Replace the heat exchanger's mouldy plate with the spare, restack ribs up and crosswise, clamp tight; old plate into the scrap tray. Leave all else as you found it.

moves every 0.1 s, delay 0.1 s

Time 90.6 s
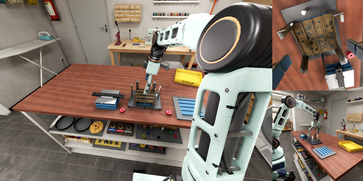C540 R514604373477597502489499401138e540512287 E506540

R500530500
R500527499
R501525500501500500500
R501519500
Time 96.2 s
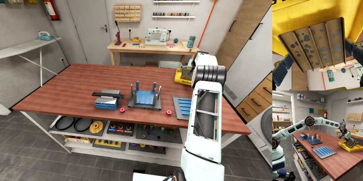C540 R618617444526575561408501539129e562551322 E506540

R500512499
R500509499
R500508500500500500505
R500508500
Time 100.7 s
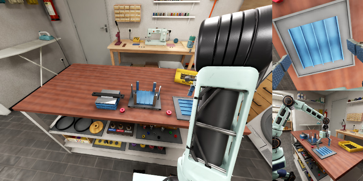C540 R586618353500600499512501599138e536513289 E506540

R499507501
R499514501500501500500
R500517501
R500514500
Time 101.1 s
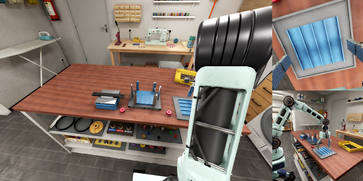C540 R586622353500600499513501599138e537515292 E506540

R499512500
R500510500
R501506500
hold
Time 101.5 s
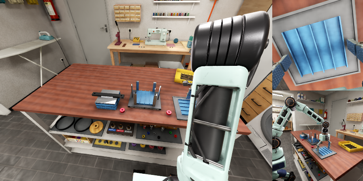C540 R586627353500600499513501599138e537515293 E506540

R500500500
R500500500500500500483
hold
hold
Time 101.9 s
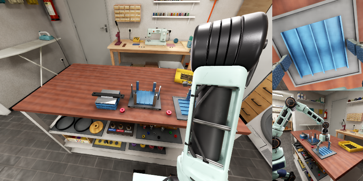C540 R586627353500600500513500599136e537516294 E506540

hold
hold
hold
R500498500
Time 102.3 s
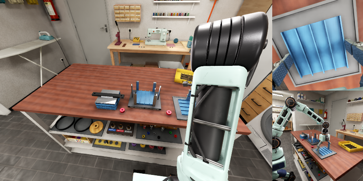C540 R586627353500600500513500599129e537516294 E506540

R500488500500500500504
R498476500
R489466503
R478462506
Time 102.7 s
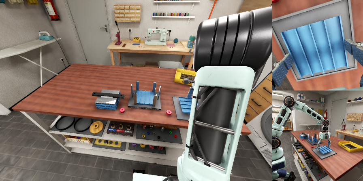C540 R585620353500600500513500599129e536514291 E506540

R468460509
R463462510
R461463511
R459464511
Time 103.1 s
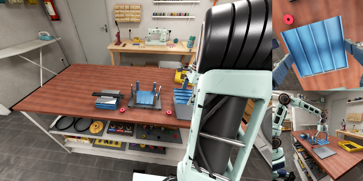C540 R571603357500600500513500599129e533510283 E506540

R456470511
R453477513
R450488514e485502502
R448496515
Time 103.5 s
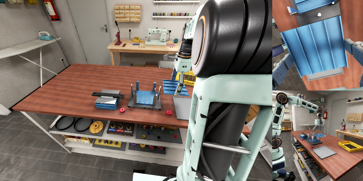C540 R552591362501600500513500599129e529509278 E506540

R446499515
R448499515
R448500515500499501500
R451500513
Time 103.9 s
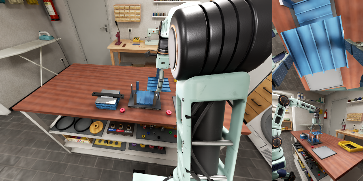C540 R528590369501600499513501599129e521511281 E506540

R462500510
R475500507
R487500504
hold
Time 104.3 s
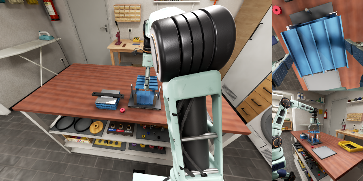C540 R513591373500600499512501599129e516514286 E506540

hold
hold
hold
R501509499
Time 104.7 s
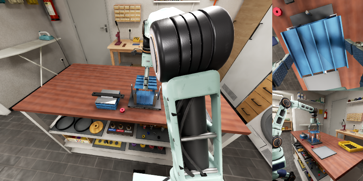C540 R513591373500600499512501599129e516514286 E506540

R501519499500499500500
R500524500
R500525500
R500526500
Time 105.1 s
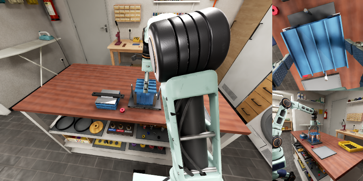C540 R513599373500600499511501599129e515514286 E506540

R500527500
R500527500
R500526500
R500524500
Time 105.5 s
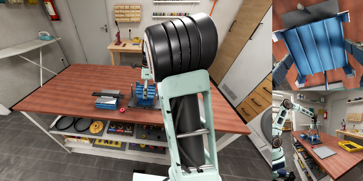C540 R513611373500600499511501599129e514515288 E506540

R500521500
R500516500
R500510500
hold
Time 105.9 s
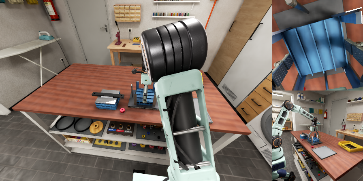C540 R513619373500600499511501599129e512517291 E506540

R500501500
hold
hold
R500501500500500500510
hold
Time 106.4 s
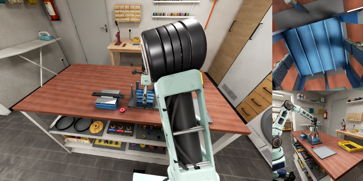C540 R513619373500600500511500599129e512517291 E506540

hold
hold
R500494500
R500484500
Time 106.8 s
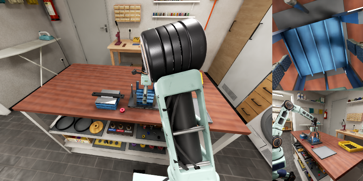C540 R513619372500600499511501599138e512517291 E506540

R501471500
R500459500
R499455500
R496458499
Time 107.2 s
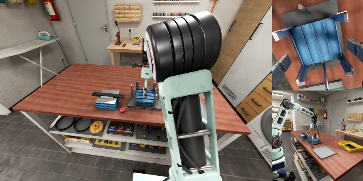C540 R513605373500600500511500599138e514515288 E506540

R488468498
R476481498
R463491497
R454498497
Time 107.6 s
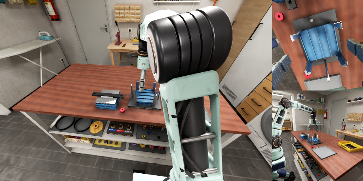C540 R506593372500600500511500599138e514514285 E506540

R450500496e480506501
R448500496
R447500495
R449501495
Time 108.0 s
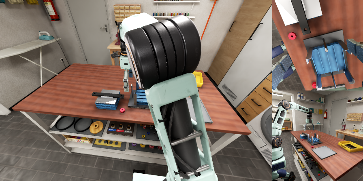C540 R481593370501600500511500599138e505517286 E506540

R451505496
R451512496
R456520497
R463528497
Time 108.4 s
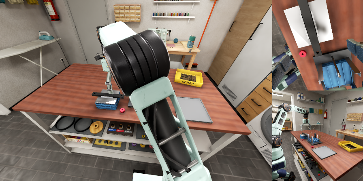C540 R462596368501600500511500599138e498521287 E506540

R471529498
R481522499500500501500
R488513499
R496505499
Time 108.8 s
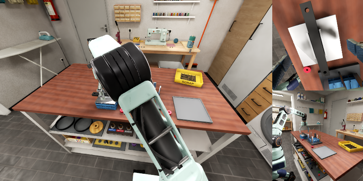C540 R451607367501600499511501599138e491526290 E506540

R499501500
hold
hold
R501510500
R501521501
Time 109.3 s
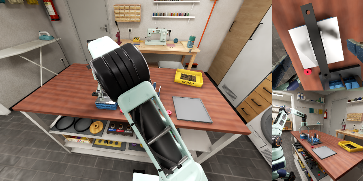C540 R450608367500600500511500599138e490527290 E506540

R500529501
R500531501500501500500
R500531500
R500529500
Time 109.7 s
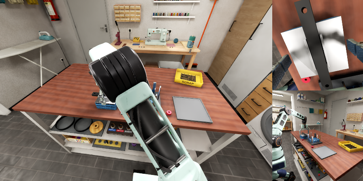C540 R451619368500600499512501599138e489529291 E506540

R500522500
R500515500
R500507500
hold
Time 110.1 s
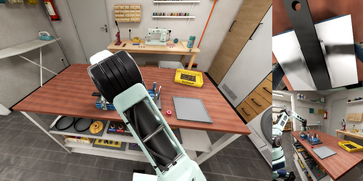C540 R451629367500600499512501599138e487531293 E506540

hold
R500499500500500500481
hold
hold
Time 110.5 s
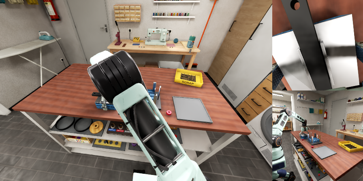C540 R451630367500600499512501599137e487531293 E506540

hold
hold
hold
R500499500
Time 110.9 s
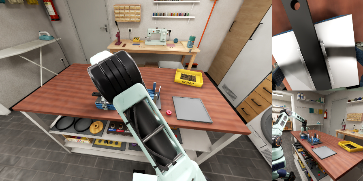C540 R451630367500600499512501599129e487531293 E506540

R500494500
R500487500
R499476500
R500468500
R500459500
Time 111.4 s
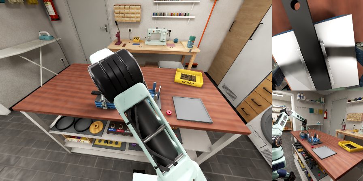C540 R451625367500600499512501599128e488530292 E506540

R501453500
R501450500
R502453500
R505460500
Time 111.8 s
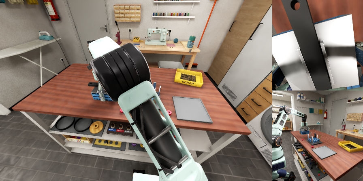C540 R451606367500600499512501599128e491527290 E506540

R511468501
R520477502
R529485502
R538493502e514488492
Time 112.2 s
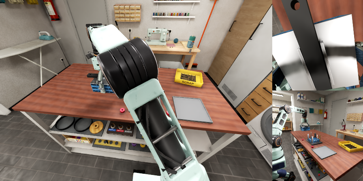C540 R457592368500600499512501599128e497523289 E506540

R545497503
R551498504
R556498504
R556498504
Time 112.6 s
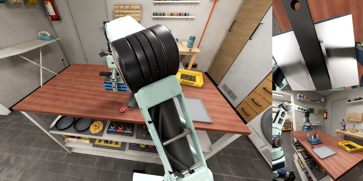C540 R474591369500600499512501599128e502518286 E506540

R554498504
R550498504500500499500
R545498503
R537498502
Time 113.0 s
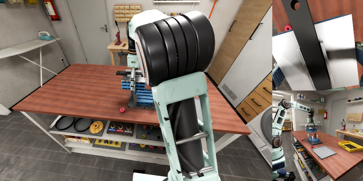C540 R498591371500600499512501599128e511515285 E506540

R529498502
R521498501
R514498501
hold
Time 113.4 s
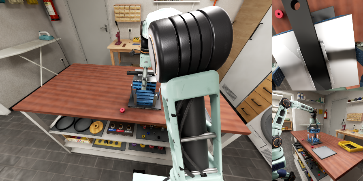C540 R511591372500600499512501599128e515514285 E506540

R502498500
hold
hold
R499504500
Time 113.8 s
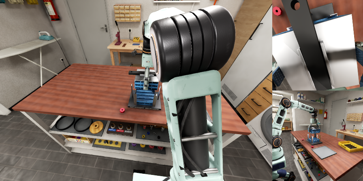C540 R513591372500600499512501599128e516514285 E506540

R499510500
R500515500
R500517500
R500518500
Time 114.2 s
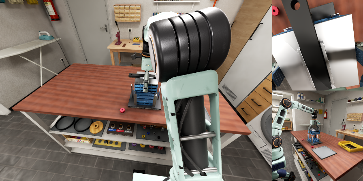C540 R513598373500600499512501599128e515514286 E506540

R500518500
R500518499
R500518500
R500518500
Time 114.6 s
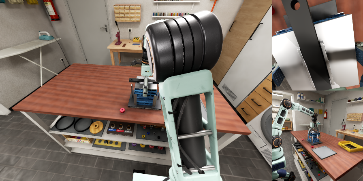C540 R513607373500600499512501599128e514515288 E506540

R500517500
R500516499
R500515500
R501511500
